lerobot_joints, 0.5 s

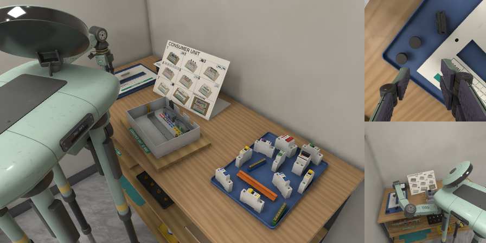R joints -74 106 78 89 73 102 -119, 696 240 114, 0 -1 -100, 98 18 0, 44. Torso joints 571. Base. Camera -374 -603 829, 72 28 -63, 34 -94 -4
{"j1.pos": -74.2, "j2.pos": 106.4, "j3.pos": 78.2, "j4.pos": 89.2, "j5.pos": 72.8, "j6.pos": 101.5, "j7.pos": -118.9, "grip.pos": 37, "t1.pos": 571.3, "forward.pos": 0.0, "left.pos": 0.0, "turn_left.pos": 0.0}

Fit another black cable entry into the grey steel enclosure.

{"j1.pos": -73.9, "j2.pos": 104.3, "j3.pos": 82.8, "j4.pos": 78.9, "j5.pos": 77.1, "j6.pos": 99.4, "j7.pos": -116.5, "grip.pos": 37, "t1.pos": 570.9, "forward.pos": -0.1, "left.pos": 0.0, "turn_left.pos": 0.0}
